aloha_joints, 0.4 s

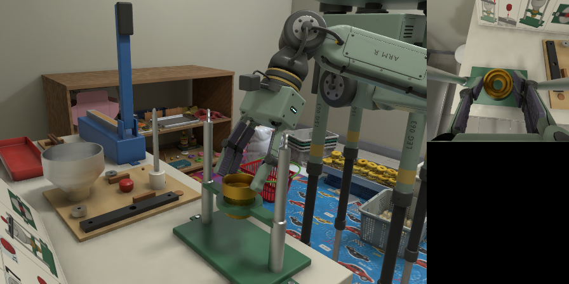R joints -75 91 70 126 103 86 -50, 717 85 937, 54 1 -84, 0 -100 -1, 57. Torso joints 602. Camera 1096 428 1158, -64 -70 -31, -74 67 1
[-1.309, 1.591, 1.215, 2.203, 1.790, 1.492, -0.880, 0.47, 0.602]

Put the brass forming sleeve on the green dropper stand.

[-1.315, 1.578, 1.236, 2.215, 1.813, 1.481, -0.885, 0.37, 0.602]
